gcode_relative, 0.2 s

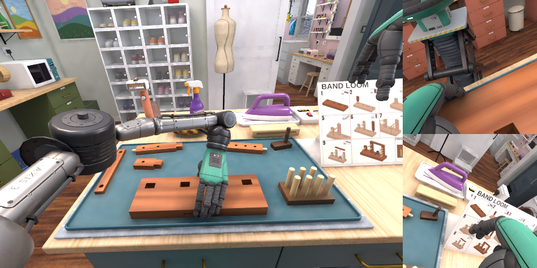R 581 -150 327, 0 0 -100, 100 0 0, 96, tips 15 -12 123, 24 105 124, 6 106 125, -10 40 66, -22 39 60. L 465 178 29, -11 29 -95, 94 34 0, 96, tips 16 22 119, 21 -110 122, 4 -109 124, -12 -110 120, -28 -111 98. Base. Head 20 23. Camera 144 33 432, 80 32 -50, 35 -94 -4

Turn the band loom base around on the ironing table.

T2 G91 G1 X0.3 Y0.2 Z-1.8
T2 M100 (thumb) 1.0 11.8 -0.6
T2 M100 (index) 0.9 -10.2 -1.4
T2 M100 (middle) -0.6 -5.3 -0.7
T2 M100 (ring) -0.2 -2.1 -0.8
